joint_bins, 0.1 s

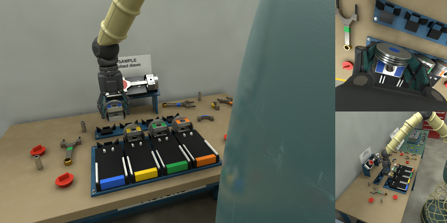R joints 134 -8 16 91 -9 -42 39, 793 -6 147, 1 0 -100, -27 -96 0, 76. Torso joints 680. Base. Camera 61 226 473, 77 -49 -41, -55 -83 -4

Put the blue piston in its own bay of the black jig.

125 123 129 128 129 132 131 154 128 128 128 128
